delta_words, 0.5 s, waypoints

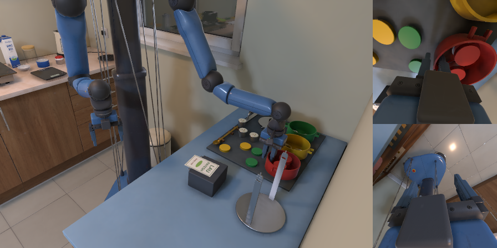R -305 597 815, 0 100 0, -93 0 -37, 94. L 372 671 817, 0 100 0, 76 1 -65, 24. Base. Camera 716, 1 53 85, 100 -3 0

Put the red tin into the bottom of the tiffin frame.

R right 0 L down 2 tipaway 0 close 24 B500500500
